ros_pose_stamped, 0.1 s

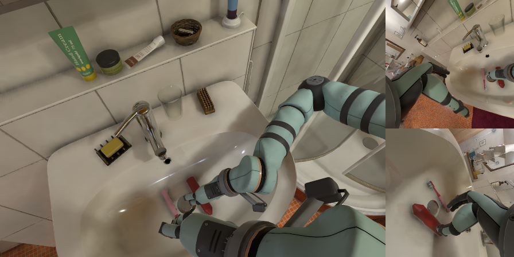R 539 -112 78, 30 -21 -93, 75 66 9, 47, tips 13 10 104, 18 69 105, 3 69 105. L 477 16 363, 0 0 -100, -100 0 0, 81, tips 13 10 103, 18 -89 104, 3 -90 105. Camera 461 45 701, 24 -48 -84, -94 -33 -7
right_pose: {position: {x: 0.5394, y: -0.1123, z: 0.0775}, orientation: {x: 0.414, y: 0.891, z: -0.032, w: 0.183}}
right_gripper: {position: 0.0466}
right_thumb: {thumb_x: 0.0129, thumb_y: 0.0100, thumb_z: 0.1043}
right_index: {index_x: 0.0176, index_y: 0.0691, index_z: 0.1054}
right_middle: {middle_x: 0.0035, middle_y: 0.0692, middle_z: 0.1051}
left_pose: {position: {x: 0.4772, y: 0.0160, z: 0.3632}, orientation: {x: -0.707, y: 0.707, z: 0.001, w: 0.000}}
left_gripper: {position: 0.0806}
left_thumb: {thumb_x: 0.0127, thumb_y: 0.0103, thumb_z: 0.1033}
left_index: {index_x: 0.0178, index_y: -0.0890, index_z: 0.1043}
left_middle: {middle_x: 0.0034, middle_y: -0.0895, middle_z: 0.1053}

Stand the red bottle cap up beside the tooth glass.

right_pose: {position: {x: 0.5387, y: -0.1125, z: 0.0710}, orientation: {x: 0.359, y: 0.911, z: -0.061, w: 0.192}}
right_gripper: {position: 0.0467}
right_thumb: {thumb_x: 0.0130, thumb_y: 0.0097, thumb_z: 0.1043}
right_index: {index_x: 0.0176, index_y: 0.0693, index_z: 0.1054}
right_middle: {middle_x: 0.0034, middle_y: 0.0691, middle_z: 0.1052}
left_pose: {position: {x: 0.4773, y: 0.0159, z: 0.3632}, orientation: {x: -0.707, y: 0.707, z: 0.001, w: 0.000}}
